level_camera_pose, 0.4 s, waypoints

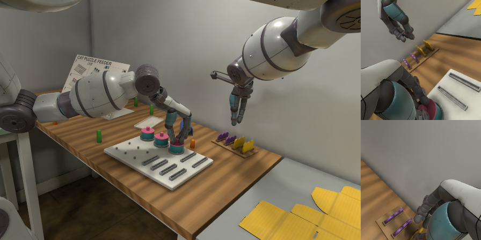R 249 335 944, 0 100 1, 44 -1 90, 18, tips 21 39 153, 34 77 155, 9 78 154. L 17 396 862, 1 100 0, -85 1 -52, 9, tips 22 -44 153, 34 -73 155, 9 -74 154. Base. Camera 473, 3 35 94, 100 -8 0
R562584486500600501544499590018t500500500i500500500m500500500 L504599466501600500415501448009t500500500i500500500m500500500 B500500500

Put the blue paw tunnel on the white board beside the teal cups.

L504591467501600500415501448032t500512500i499489500m500489500
